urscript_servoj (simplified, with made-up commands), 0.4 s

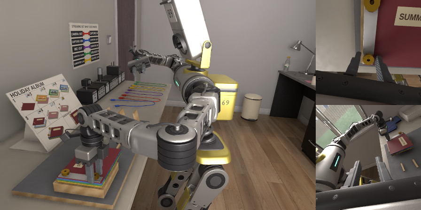R joints 74 93 -59 132 -15 57 -45, 280 -153 335, -2 97 -25, 93 -7 -36, 35. L joints 82 66 -85 110 -94 89 21, 409 304 89, 0 0 -100, -37 -93 0, 35. Torso joints 432. Base. Camera 262 888 545, -7 -94 -34, -100 6 4
right: servoj([1.2918, 1.6211, -1.0350, 2.2961, -0.2582, 0.9930, -0.7795])
right: rq_move(175)
left: servoj([1.4280, 1.1590, -1.4846, 1.9168, -1.6375, 1.5502, 0.3739])
left: rq_move(174)
set_torso([0.432])
set_base([0.000, 0.000, 0.0000])

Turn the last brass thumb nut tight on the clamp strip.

right: servoj([1.2913, 1.6210, -1.0354, 2.2965, -0.2587, 0.9925, -0.7803])
left: servoj([1.4266, 1.1613, -1.4858, 1.9171, -1.6361, 1.5452, 1.2419])
